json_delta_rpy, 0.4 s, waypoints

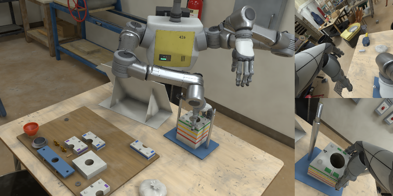R 503 116 139, 0 0 -100, -72 69 0, 104, tips 8 -12 132, 25 113 135, 7 109 135, -11 109 132. L 621 195 463, 0 0 -100, -100 0 0, 104, tips 9 10 133, 25 -112 135, 6 -113 135, -11 -113 131. Base. Camera 1613 -204 953, -85 4 -52, 2 100 6

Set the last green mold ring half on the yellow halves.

{"right": {"position": {"x": -0.1, "y": -0.9, "z": 8.9}, "rotation": {"roll": -0.1, "pitch": -0.2, "yaw": 0.0}, "thumb": {"thumb_x": 0.0, "thumb_y": -3.3, "thumb_z": -2.1}, "index": {"index_x": 0.0, "index_y": 2.3, "index_z": -1.5}, "middle": {"middle_x": 0.0, "middle_y": 2.0, "middle_z": 0.0}, "ring": {"ring_x": 0.0, "ring_y": 3.4, "ring_z": 0.0}}, "left": {"position": {"x": -0.1, "y": -0.1, "z": 0.1}, "rotation": {"roll": 0.1, "pitch": 0.0, "yaw": 0.0}}}
